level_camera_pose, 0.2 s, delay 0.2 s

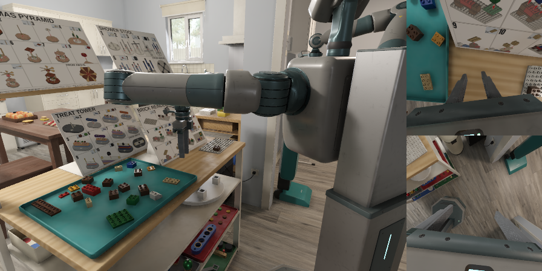R 582 153 1256, 0 100 0, 91 0 42, 128. L -95 398 1002, 0 100 1, 28 -1 96, 44. Base. Camera 458, 0 30 95, 100 1 0
R645538564500600500591500542128 L476599501500600501528499596044 B500500500

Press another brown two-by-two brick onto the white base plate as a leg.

L453599481500600500519500598044
